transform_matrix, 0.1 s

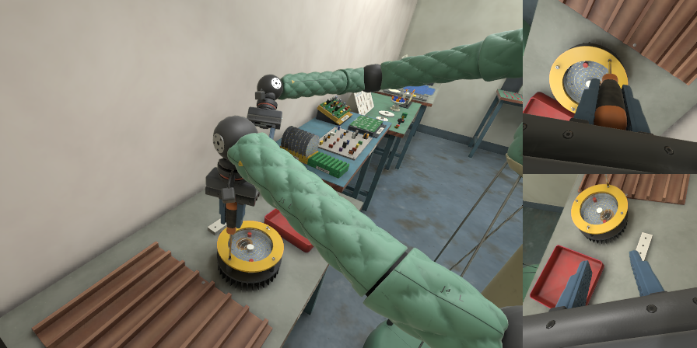R 833 -241 266, 8 70 -71, 99 -10 0, 50. L 884 72 221, 0 1 -100, 97 -24 0, 27. Base. Camera 841 551 658, -2 -85 -53, -100 -3 9
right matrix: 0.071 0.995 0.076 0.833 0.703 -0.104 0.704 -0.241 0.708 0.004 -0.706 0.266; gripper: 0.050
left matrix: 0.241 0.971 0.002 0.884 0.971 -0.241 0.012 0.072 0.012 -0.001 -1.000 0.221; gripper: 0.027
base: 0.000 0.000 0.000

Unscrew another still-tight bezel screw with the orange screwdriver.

left matrix: -0.217 0.976 0.002 0.883 0.976 0.217 0.001 0.072 0.000 0.002 -1.000 0.219; gripper: 0.000
